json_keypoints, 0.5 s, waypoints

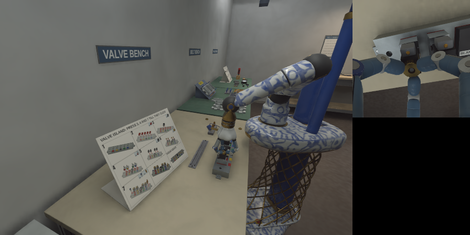R 436 188 93, 0 0 -100, -96 -30 0, 19, tips 0 -18 131, 19 6 132, -11 11 132. Base. Camera 758 841 565, -12 -92 -38, -99 12 1
{"arm": {"points": [435.4, 187.7, 212.7, 454.5, 193.7, 92.8, 416.8, 182.0, 92.7], "thumb": [0.0, -18.4, 131.3], "index": [18.7, 6.0, 132.2], "middle": [-10.6, 10.8, 131.8]}, "base": [0.0, 0.0, 0.000]}

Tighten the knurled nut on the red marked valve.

{"arm": {"points": [435.4, 186.9, 208.7, 459.7, 194.5, 88.7, 410.9, 179.8, 88.8], "thumb": [0.0, -25.2, 131.3], "index": [22.3, 8.5, 132.3], "middle": [-15.4, 13.4, 131.7]}, "base": [0.0, -0.1, 0.000]}
